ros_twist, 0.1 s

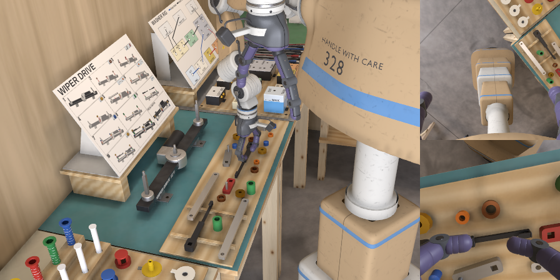R 83 -410 52, 0 0 -100, 90 43 0, 34, tips 0 -26 130, 0 24 131. L 346 21 526, 0 0 -100, 0 -100 0, 126, tips 0 75 146, 0 -74 147. Base. Camera 802 607 915, -42 -73 -54, -84 54 -7

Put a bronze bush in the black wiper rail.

right_twist: {linear: {x: -0.019, y: 0.037, z: -0.049}, angular: {x: 0.02, y: 0.03, z: -0.50}}
right_gripper: {position: 0.034}
right_thumb: {thumb_x: 0.000, thumb_y: 0.000, thumb_z: 0.000}
right_index: {index_x: 0.000, index_y: 0.000, index_z: 0.000}
left_twist: {linear: {x: 0.000, y: 0.000, z: 0.000}, angular: {x: 0.00, y: 0.00, z: 0.00}}
left_gripper: {position: 0.126}
left_thumb: {thumb_x: 0.000, thumb_y: 0.000, thumb_z: 0.000}
left_index: {index_x: 0.000, index_y: 0.000, index_z: 0.000}
cmd_vel: {linear: {x: 0.000, y: 0.000}, angular: {z: 0.00}}
